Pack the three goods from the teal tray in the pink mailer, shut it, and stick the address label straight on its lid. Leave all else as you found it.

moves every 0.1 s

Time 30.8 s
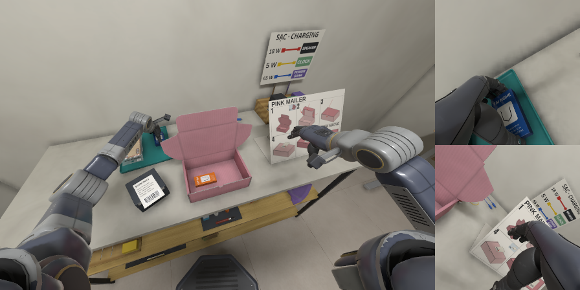C547 R573598334512596526469478593096t515488623i521606624m504606625r487607622l472604602e624591247 L419644396508600504539501408087t515504625i521403625m504401625r487402622l472406607e409596292

Lt500487502m500503501r500502500
L500491498i500508501
L500479498t500489501
L500468493r501504501e490488500
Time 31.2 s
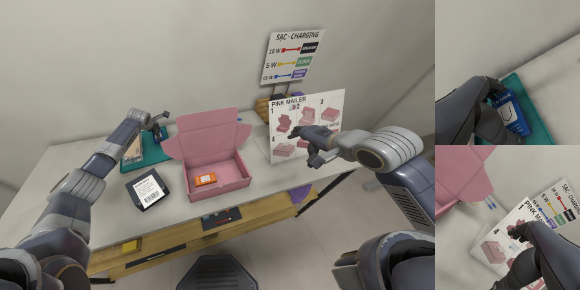C547 R573598334512596526469479593096t515488623i521606624m504606625r487607622l472604602e624591247 L419638395508600504539501408085t515503625i521403626m504402625r487403621l472406607e408595292

L502461482500501500500e483489493
L503465469500503500500e479498483
L505478456500504500500r500502500e477509473
L505489448500505500500e478515467
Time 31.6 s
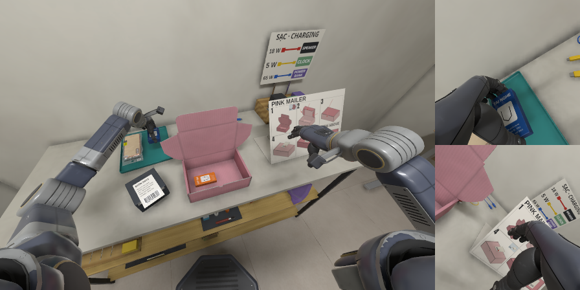C547 R574597334512596526469478593096t515488623i521606624m504606625r487607622l472604602e624591247 L421625380507600505535502406085t515503625i521403626m504403625r487403622l472406607e399594284

L505493447499505500500e482515466
L506493447499505500500e485514466
L507494447499505501500e487514466
L507494447499505501500e490513466
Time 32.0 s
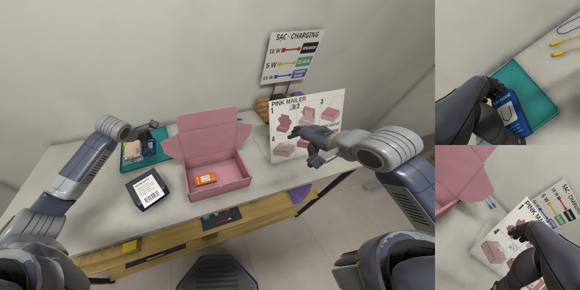C547 R574597334512596526469479593096t515488623i521606624m504606625r487607622l472604602e624591247 L424622357506600504528502404085t515503625i521403626m504403625r487403622l472406607e392600268

L508493447499505500500e492512466
L511493447500505500500e495511468
L516494449499504500500e497510473
L524494453499504500500e500508482
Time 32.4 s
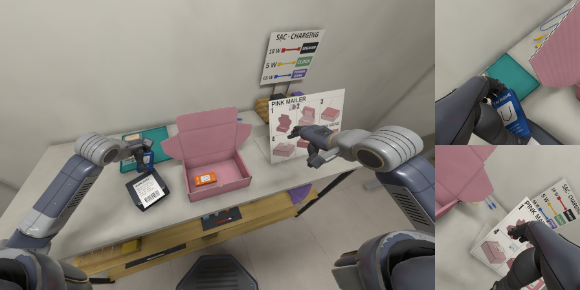C547 R574597334512596526469478593096t515488623i521606624m504606625r487607622l472604602e624591248 L430619335506600504522503403085t515503625i521403626m504403625r487403622l472406607e390606254

L532494459e503506494
L540495467499502500500e506504511
L547497477e510501529
L551499488e516498545
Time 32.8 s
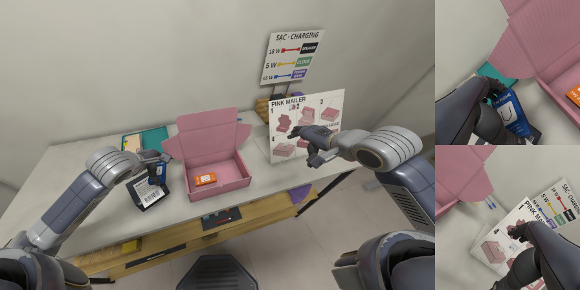C547 R573598334512596526469478593096t515488623i521606624m504606625r487607622l472604602e624591248 L449618323506600504520502402085t515503625i521403626m504403625r487403622l472406607e392608258

L552499498499499499500e523495554
L552500505499498499500e531494556
L552501511500498499500e536493552
L551501513500498499500e541493546
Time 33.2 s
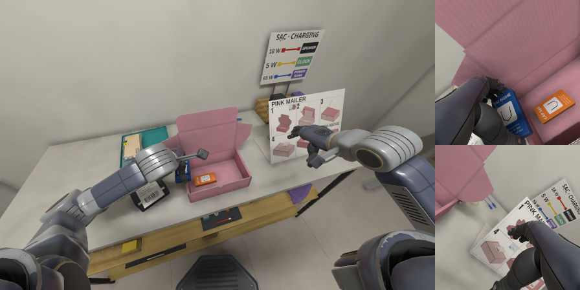C547 R573598334512596526469479593096t515488623i521606624m504606625r487607622l472604602e624591248 L472618327507600503523501403085t515503625i521403626m504403625r487403622l472406607e405605281

L550501514500497499500e544492540
L550501514500497499500e545491534
L550501514500498499500e545491529
L549501515500498499500e545491524
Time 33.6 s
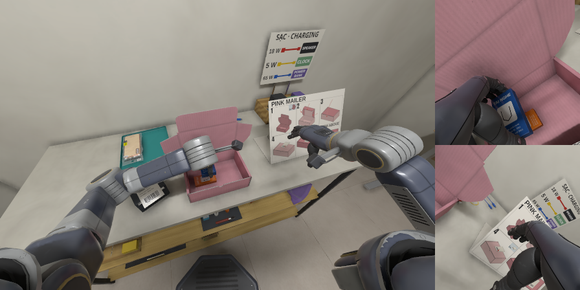C547 R573597334512596526469478593096t515488623i521606624m504606625r487607622l472604602e624591247 L494619334508600503527500404085t515503625i521403626m504403625r487403622l472406607e424601298

L548501515500497499500e544490519
L541500512e538490513
L530500508501499499500e528493508
L517500504501499499500e517496504
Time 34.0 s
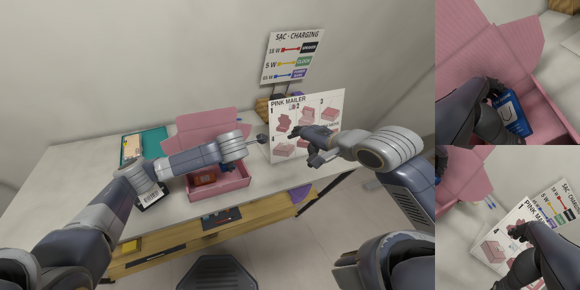C547 R573597334512596526470478593096t515488623i521606624m504606625r487607622l472604602e623591247 L511619339508600503530500405085t515503625i521403626m504403625r487403622l472406607e441597304

L506500501
hold
hold
hold
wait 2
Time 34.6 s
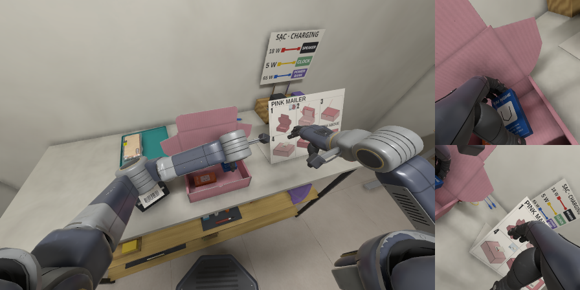C547 R573598334512596526469478593096t515488623i521606624m504606625r487607622l472604602e624591247 L512619340509600503530500405085t515503625i521403626m504403625r487403622l472406607e442597305

L498499499
hold
hold
L499500499
hold
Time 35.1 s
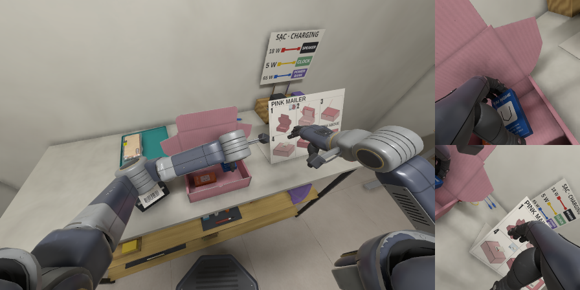C547 R573598334512596526469478593096t515488623i521606624m504606625r487607622l472604602e624591247 L512620340509600503530500405085t515503625i521403626m504403625r487403622l472406607e442597305

L499501499
L500510498
L500521498
L500528499
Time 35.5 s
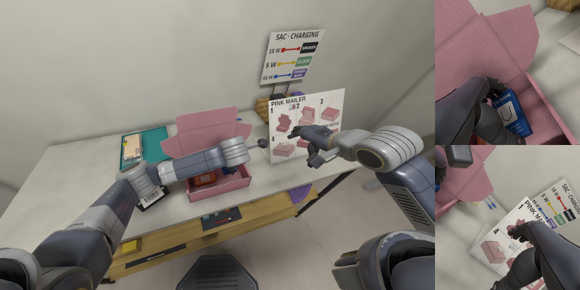C547 R573598334512596526469478593096t515488623i521606624m504606625r487607622l472604602e624591247 L512626340509600503530500405085t515503625i521403626m504403625r487403622l472406607e442599303

L500531499
L499532499e495512492
L499530499e495510493
L499525499e497509493
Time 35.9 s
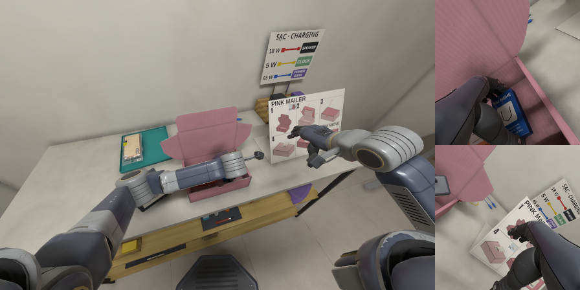C547 R573597334512596526469478593096t515488623i521606624m504606625r487607622l472604602e624591247 L512640340509600503530500405085t515503625i521403626m504403625r487403622l472406607e440605299

L499519498
L499510499
hold
L499499499
hold
Lt500492501i499506501m500501500
L499498499t500497500i500502500r500501500
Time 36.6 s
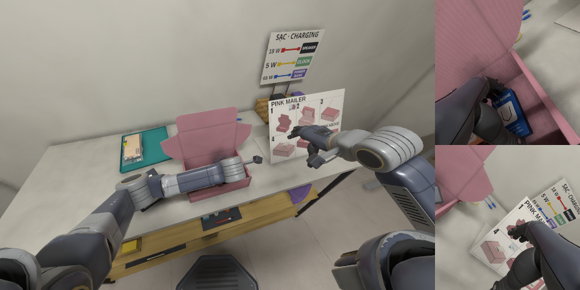C547 R573598334512596526469478593096t515488623i521606624m504606625r487607622l472604602e624591247 L512644340509600503530500405086t515504624i521403626m504402625r487403622l472406607e439608297

L499495499t500501500i500499500m500499500r500499500l500499500
L499485499t500502500i500498500m500498500r500497500
L499474499t500503500i500497500m500496500r500496500l500498499
L500462499t500503500i500497500m500495500r500495500l500496498e505483512
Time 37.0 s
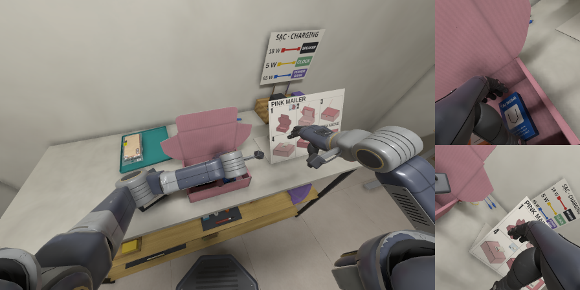C547 R573598334512596526469478593096t515488623i521606624m504606625r487607622l472604602e624591247 L512636340509600503530500405092t515507624i521400625m504400626r487400622l472405607e440606299

L498454498t500506499i500494499m500493500r500494500l500492496e505478514
L486458494500502501500i500495499r500494500l500492496
L471468490500505502500i500496499l500493496
L459483487500507503500l500496498
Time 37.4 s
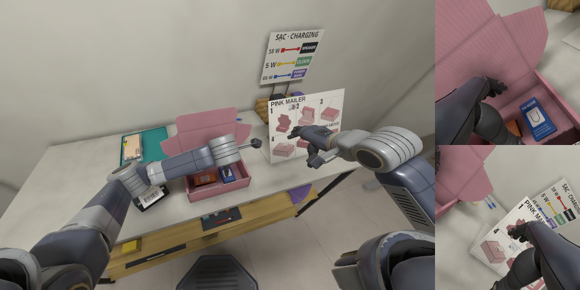C547 R573598334512596526469478593096t515488623i521606624m504606625r487607622l472604602e623591247 L503620337507600503525501403096t515512623i521394624m504394626r487393622l473397603e436599302

L452495484500508504500e456504486
L450500482500508504500e452506480
L451501482500508503500e453507474
L452501483500508503500e453506468
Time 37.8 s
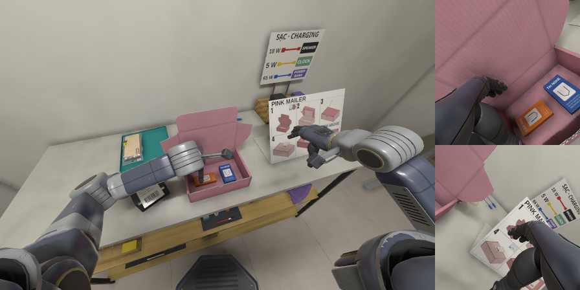C547 R573597334512596526469478593096t515488623i521606624m504606625r487607622l472604602e624591247 L482619329502600503513503401096t515512623i521394624m504394626r487393622l472395602e416602293

L451501483500508504500e454504462
L451501483500508504500e455504456
L450501484500508504500e458503449
L449501486500509504500e461501441
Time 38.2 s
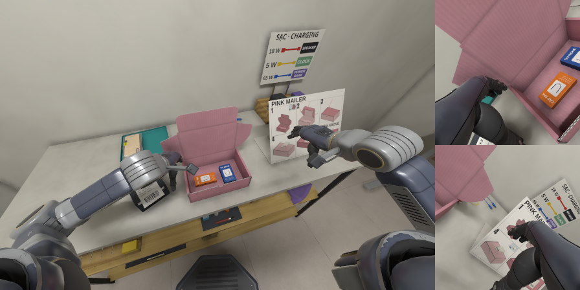C547 R573597334512596526469478593096t515488623i521606624m504606625r487607622l472604602e624591247 L460620322496600504500504400096t515512623i521394624m504394626r487393622l472395602e397603273

L449501489500511504500e467498435
L448501494500512504500e474495433
L448501499500513504500
L448502506500515504500
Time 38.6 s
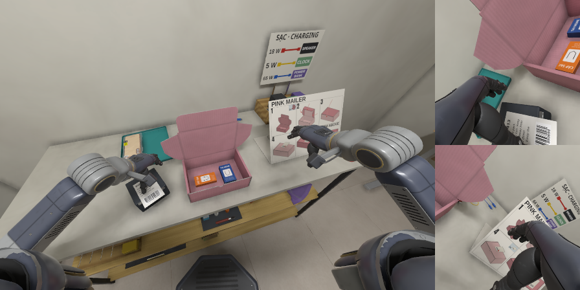C547 R573598334512596526469478593096t515488623i521606624m504606625r487607622l472604602e624591248 L437621320491600505480503402096t515512623i521394624m504394626r487393622l472395602e385602244

L449503513500517504500
L452503520500519504500
L456503525499520504500
L461503531499520504500
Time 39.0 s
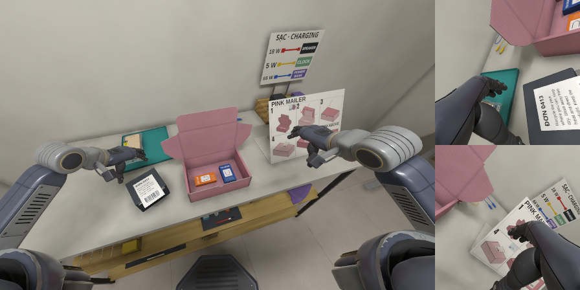C547 R573598334512596526469478593096t515488623i521606624m504606625r487607622l472604602e624591248 L416623330488599506452500412096t515512623i521394624m504394626r487393622l472395602e382596236

L465503536500520504500
L469504539500521504500
L472504542499521504500e499483543
L475504544499520503500e503481549
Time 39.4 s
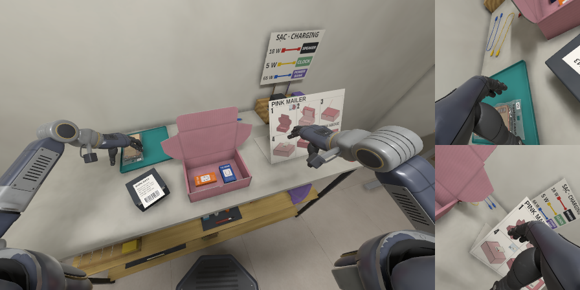C547 R574597334512596526469478593096t515488623i521606624m504606625r487607622l472604602e624591248 L403624349485599509427495431096t515512623i521394624m504394626r487393622l472395602e381590251

L478503545499519503500
L481503542500518503500
L482503537500516503500
L484502531500513503500
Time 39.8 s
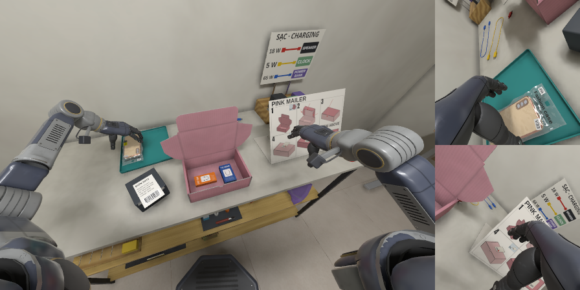C547 R574597334512596526469478593096t515488623i521606624m504606625r487607622l472604602e624591247 L394626367485598511412492453096t515512623i521394624m504394626r487393622l472395602e387582274

L488502524500511502500
L492501514500507501500
L496500505500502501500
hold
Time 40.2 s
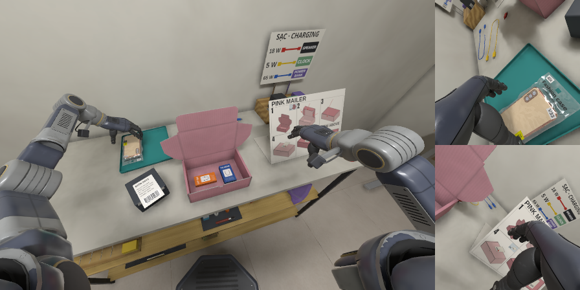C547 R574597334512596526469478593096t515488623i521606624m504606625r487607622l472604602e624591247 L391626372485598512408491461096t515512623i521394624m504394626r487393622l472395602e394577286

hold
L500500498
hold
L500502499
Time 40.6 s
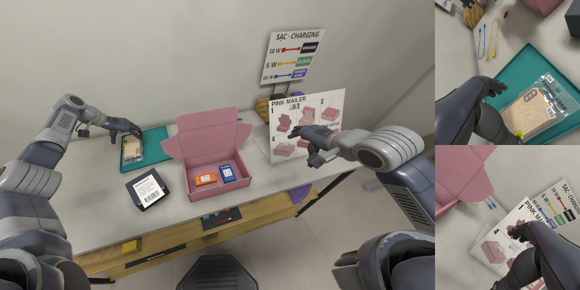C547 R574597334512596526469478593096t515488623i521606624m504606625r487607622l472604602e624591247 L391626373484598512409490461096t515512623i521394624m504394626r487393622l472395602e394577286

L500510498
L500519498
L500524498500500501500
L501526498e504508502
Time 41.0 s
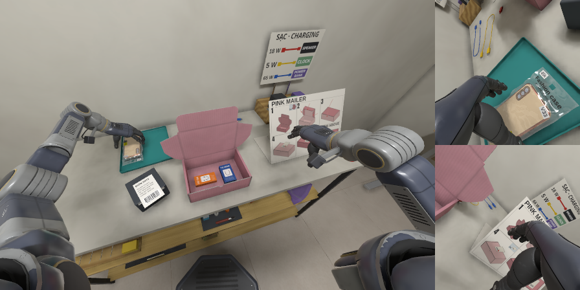C547 R574597334512596526469478593096t515488623i521606624m504606625r487607622l472604602e624591247 L391635372484598512409490461096t515512623i521394624m504394626r487393622l472395602e395581286

L501523498
L500517499
L500509499
hold
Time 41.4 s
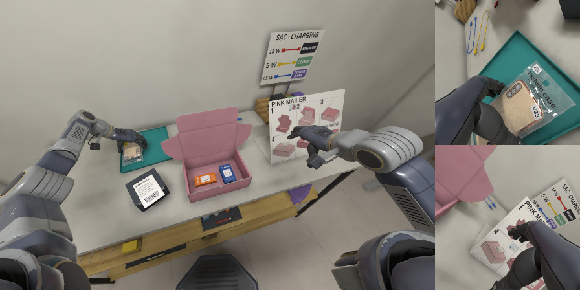C547 R574598334512596526469478593096t515488623i521606624m504606625r487607622l472604602e624591247 L391642372484598512409490461096t515512623i521394624m504394626r487393622l472395602e396584286

hold
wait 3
L501498499
hold
L501499498
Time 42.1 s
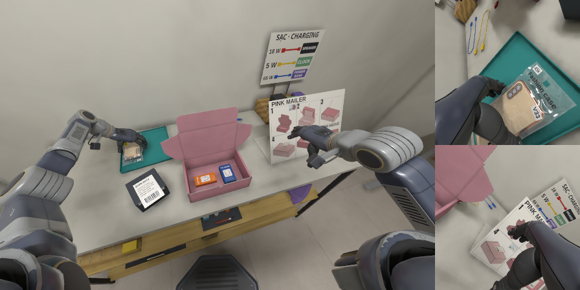C547 R574598334512596526469478593096t515488623i521606624m504606625r487607622l472604602e624591247 L391642372484598512409490461096t515512623i521394624m504394626r487393622l472395602e396584286

hold
hold
Lt500495501i500505501m500505499r500505500l500504502
hold
Lt500495501i500508501m500505500r500505500
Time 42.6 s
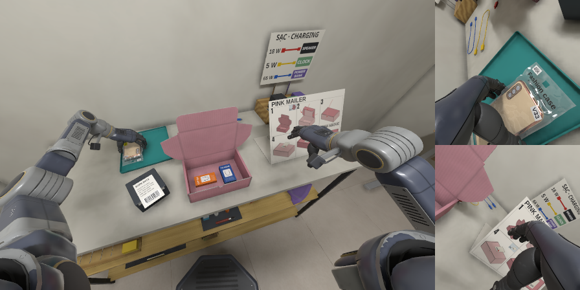C547 R574598334512596526469478593096t515488623i521606624m504606625r487607622l472604602e624591247 L391642372484598512409490461095t515508624i521399625m504398625r487398622l472399604e396584286

Lt500493500i500506500m500506500r500505500
Lt500498500i500502500m500506500r500505500
Li500499500m500505500r500505500
Lm500506501r501500500l500497498
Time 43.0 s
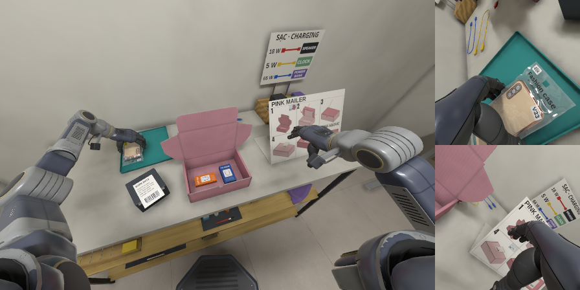C547 R574598334512596526469478593096t515488623i521606624m504606625r487607622l472604602e624591247 L391642372484598512409490461090t516508624i521400625m504404625r487402622l472399604e396584286

Lm500506501r500499500
Lm500505500
Lt500494502i500503501m500499500l500511506
Lt500489502i500505501m500500499r500501500l500511506
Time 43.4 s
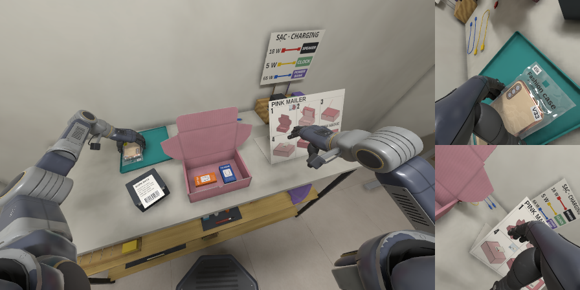C547 R574598334512596526469478593096t515488623i521606624m504606625r487607622l472604602e624591247 L391642372484598512409490461088t516507624i521401625m504407625r487401622l472401605e396584286

Lt500484502i500507501m500501500l500502501
L500496499m500504500r500502500l500499500
L500484499i499507501l500501500
L501470497500499500500l500501501
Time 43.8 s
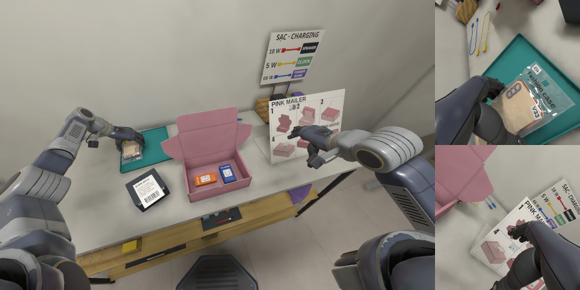C547 R574598334512596526469479593096t515488623i521606624m504606625r487607622l472604602e624591247 L391637372483598512409489460085t516505624i521402625m504408625r487401621l472405607e395583285

L505458492499497500500r500503501l500499499
L508455485499494499500l500502501e481487482
L513468474498489498500
L518483464497485498500
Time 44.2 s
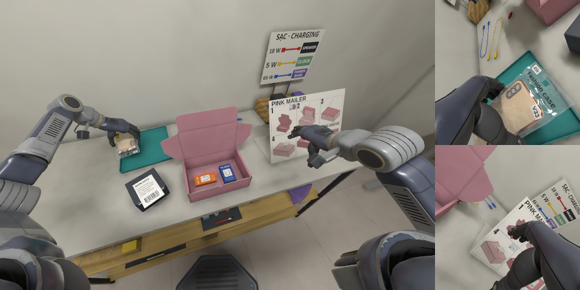C547 R574597334512596526469478593096t515488623i521606624m504606625r487607622l472604602e624591247 L396621363483598508415490449085t516505624i521402625m504408625r487402622l472407608e387579276

L522490459496482497500t499487502i501507502r500501500
L525491455496481497500e484508459
L526492453496480497500e486504458
L526492453496479497500
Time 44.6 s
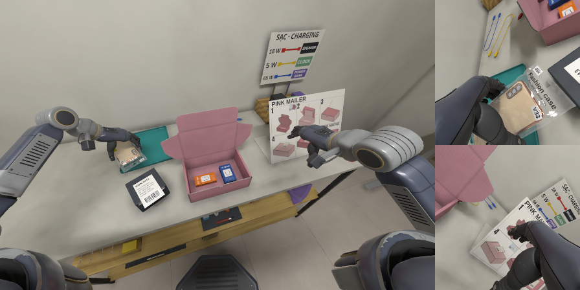C547 R574597334512596526469479593096t515488623i521606624m504606625r487607622l472604602e624591248 L407618344486599498433489426086t515505624i521401625m504408625r487402622l472408608e380583257

L529493454496479497500
L531494456495480497500
L535495460496479497500e498498482
L540496465496478498500e497494491
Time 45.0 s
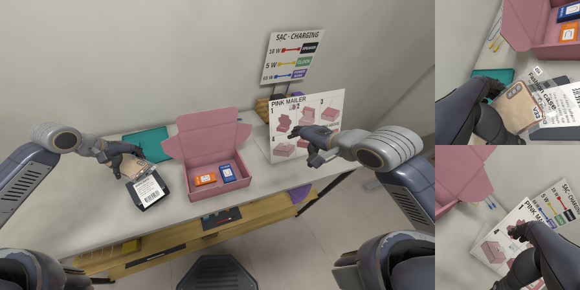C547 R574597334512596526469479593096t515488623i521606624m504606625r487607622l472604602e624591248 L422616325492599489460487409086t515505624i522401625m504408625r487402622l472408608e378584244

L546497472497479499500e499493508
L550499480498480500500e502492527
L552501489499482501500e507490547
L553503498499483502500e515490564
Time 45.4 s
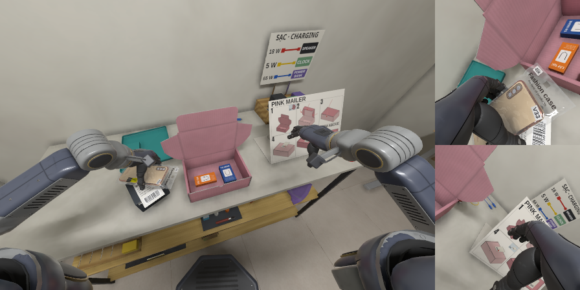C547 R574597334512596526469478593096t515488623i521606624m504606625r487607622l472604602e624591248 L444616318495599485488484402086t515505624i522401625m504408625r487402622l472408608e378580254

L554504505499485502500e527490574
L553505511500487503500t501487502i499507501m500502500e538491574
L552506514501489504500e548494569
L552506516502490504500e556494561
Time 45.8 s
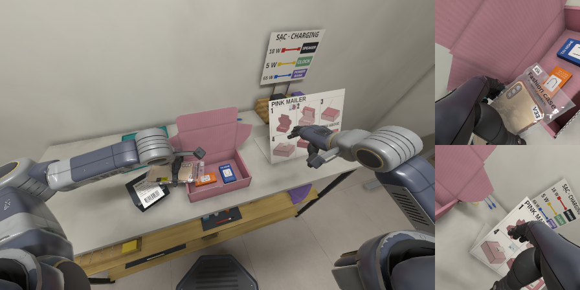C547 R573598334512596526469479593096t515488623i521606624m504606625r487607622l472604602e624591247 L467619324492598484508485401085t515505624i521402625m504408625r487402622l472408608e394576286

L552506516502490504500e558496551
L552506516501490504500e560487543
L551507516501490504500e562483535
L549505516502490503500e562489526
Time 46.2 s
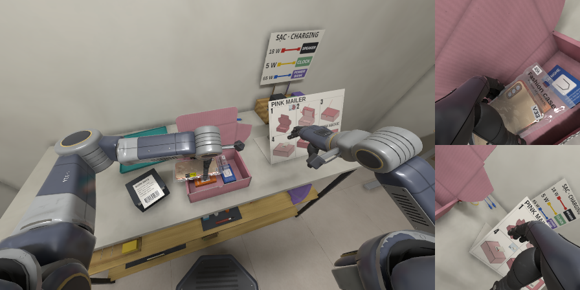C547 R573598334512596526469478593096t515488623i521606624m504606625r487607622l472604602e624591247 L490622332488598484524487404085t515505624i521402625m504408625r487402622l472408608e420571306

L541504512502492502500
L529503508501495502500
L516502504500497501500
hold
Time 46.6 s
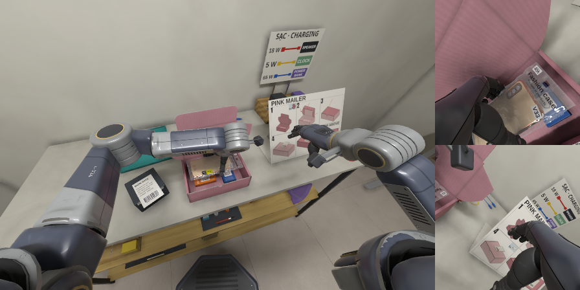C547 R573597334512596526469478593096t515488623i521606624m504606625r487607622l472604602e624591248 L501623336487598484532489406085t515505624i521402625m504408625r487402622l472408608e437570311

L499499499
hold
L499499499501500500500
hold
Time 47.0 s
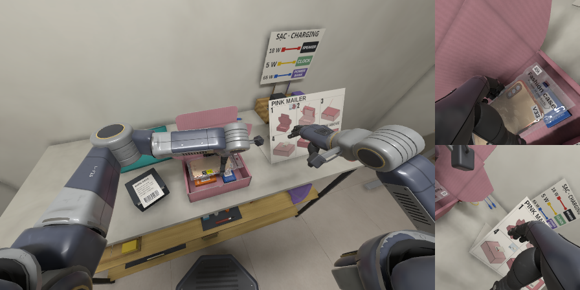C547 R573597334512596526469478593096t515488623i521606624m504606625r487607622l472604602e624591248 L501622336487598484532489406085t515505624i521402625m504408625r487402622l472408608e438570311

L500503499
L500514499
L500525500
L500531500e501513498
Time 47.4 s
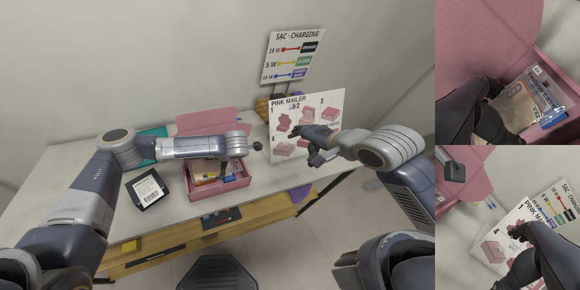C547 R573597334512596526469478593096t515488623i521606624m504606625r487607622l472604602e624591248 L501631336487598484532489406085t515505624i521402625m504408625r487402622l472408608e438574311

L499532499e502512498
L499527498
L499520498
L500509499
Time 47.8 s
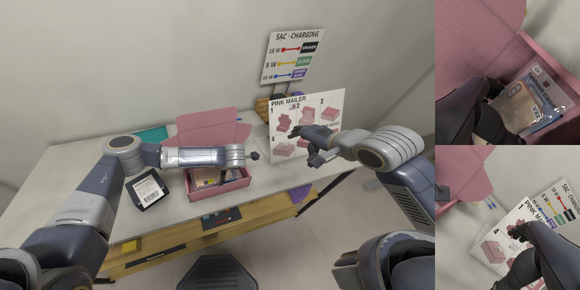C547 R573597334512596526469478593096t515488623i521606624m504606625r487607622l472604602e624591247 L501642336487598484532489406085t515505624i521402625m504408625r487402622l472408608e439579310

L499502499
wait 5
L498500500
hold
hold
